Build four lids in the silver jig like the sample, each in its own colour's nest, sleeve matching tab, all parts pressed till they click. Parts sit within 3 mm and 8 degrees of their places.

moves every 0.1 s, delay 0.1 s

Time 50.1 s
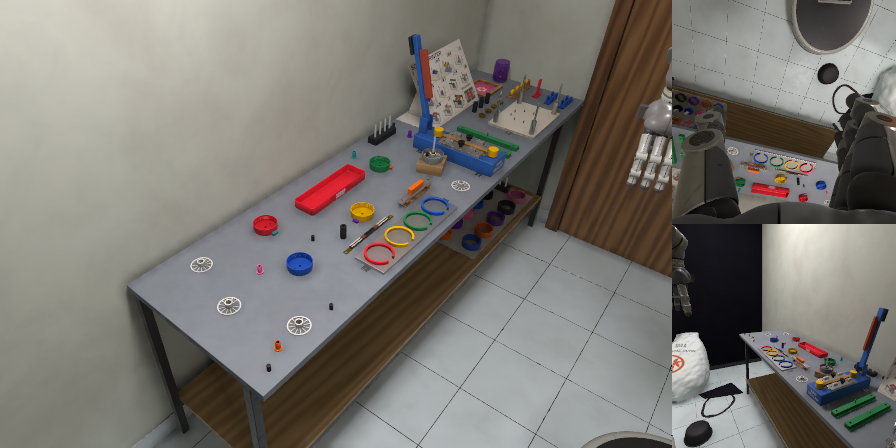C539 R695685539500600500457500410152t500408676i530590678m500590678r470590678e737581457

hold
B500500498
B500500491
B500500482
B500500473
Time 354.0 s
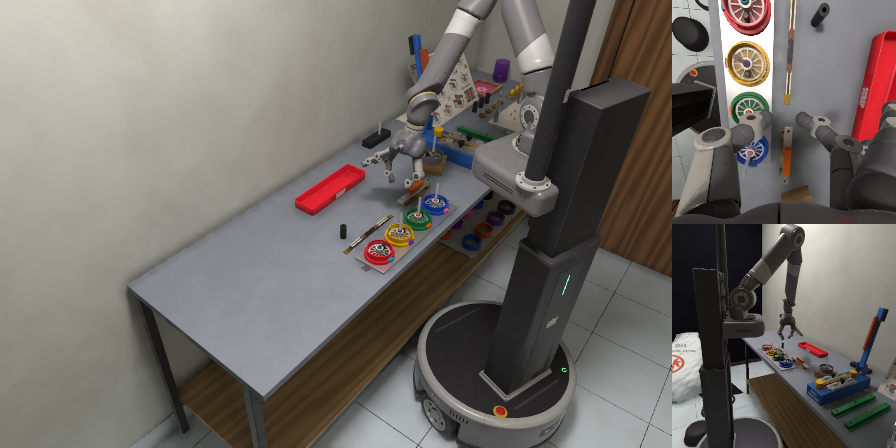C539 R547747619479597491432492573032t500471676i530625657m500527678r470622659e614597639

R498501562499531501500e510500505
R498500562500531502500e506501504
R498500561500531502500e503501503
R498500561500531502500e498502502
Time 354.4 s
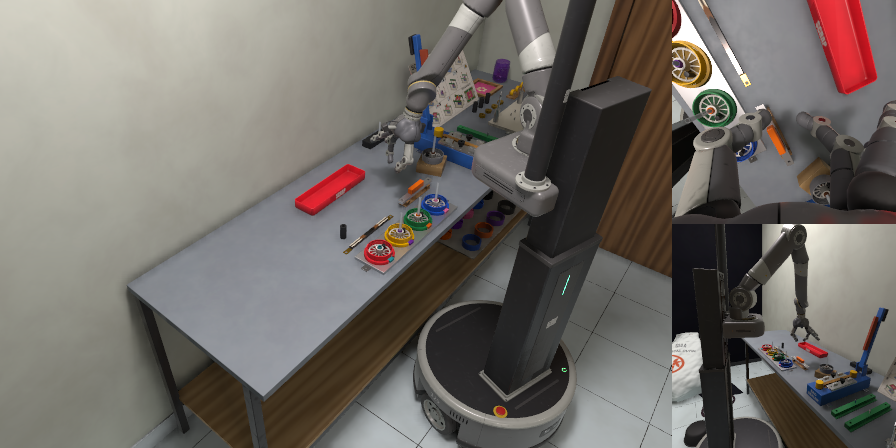C539 R546747647475597500474493596033t500471676i530625657m500527678r470625657e618598642

R497500562501531502500e495504502
R497500561501531501500e491505502
R498500560501531501500
R497499561501531502500
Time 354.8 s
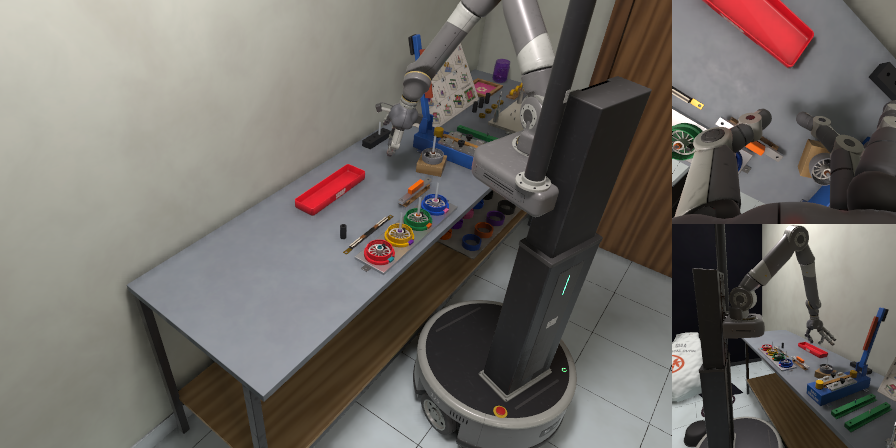C539 R545748675476596512522493597034t500471676i530625657m500527678r470625657e615601645

R496500561501530502500
R497500561502530501500
R496500561503531501500
R495500561503531502500e478518507
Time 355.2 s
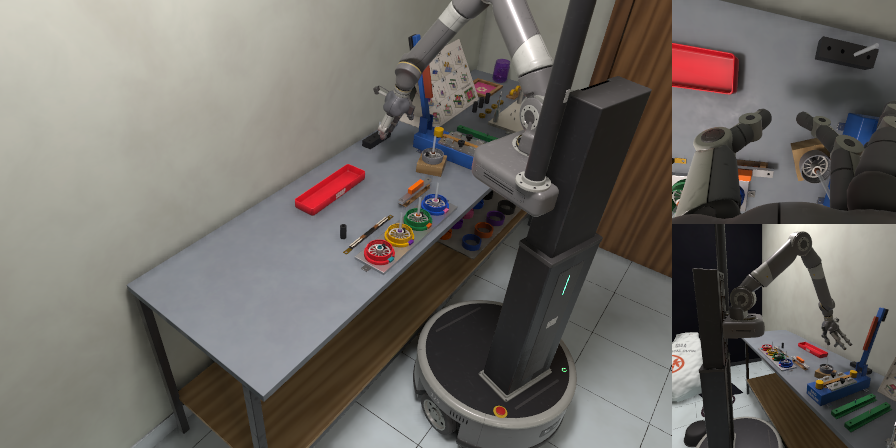C539 R543747703483596523565493576034t500471676i530625657m500527678r470625657e608607648

R495500561502531501500e479523511
R496500562502531501500e475527511
R495502560503530501500e474531511
R495504557503529500500e474538512
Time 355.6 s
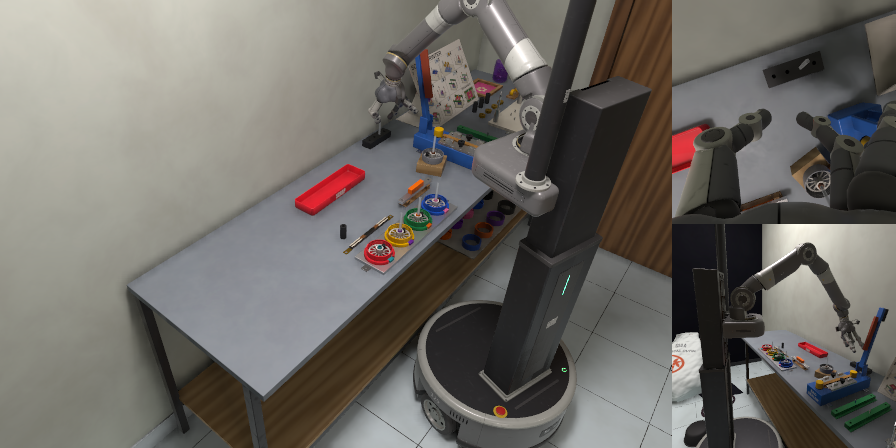C539 R542748730494595531593494537034t500471676i530625657m500527678r470625657e599619654

R496511551503528500500e474544513
R496519544503525500500
R497523529503519500500
R497524511502513500500
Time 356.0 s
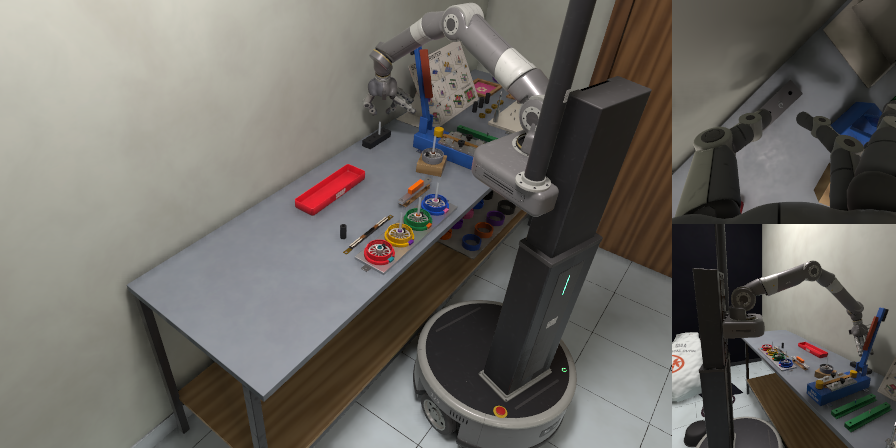C539 R541755750506594533600494499034t500471676i530625657m500527678r470625657e589640660

R498517501502507500500
R499507499
hold
R500500500500500500500
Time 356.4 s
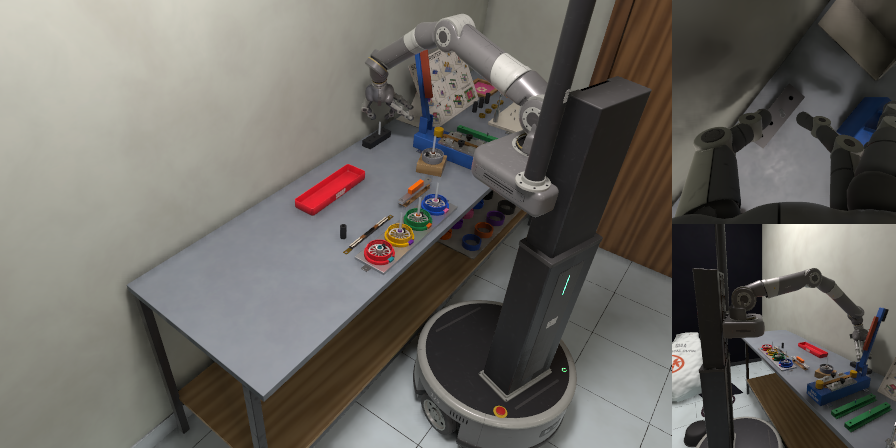C539 R540759750509594534600494493034t500471676i530625657m500527678r470625657e586644659

hold
hold
hold
R500510500t500501500m500499500
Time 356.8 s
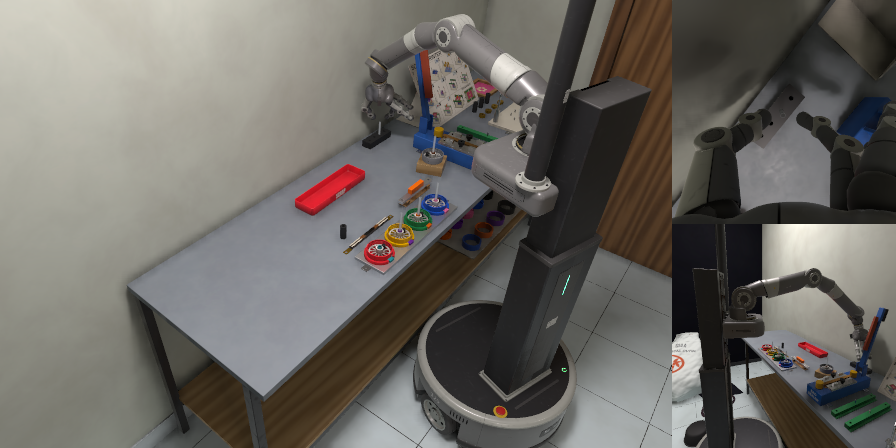C539 R540759750509594534600494493034t500471676i530625657m500527678r470625657e586644659

R500520500t500505500m500495500
R500526500
R500525500t500505500m500495500
R500522499t500505500m500495500
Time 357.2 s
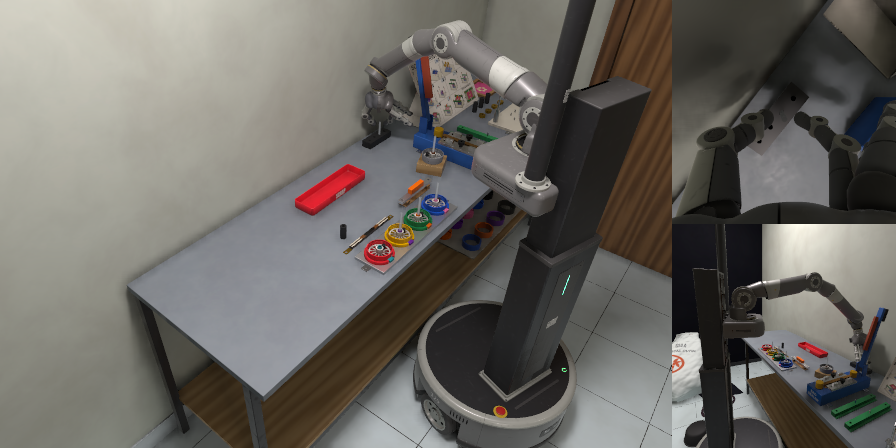C539 R540768750509594534599493493026t500474676i530625657m500523678r470625657e585649660

R500516500t500505500m500495500
R500509500t500505500m500495500
R500503500t500505500m500495500
Rt500505500m500495500
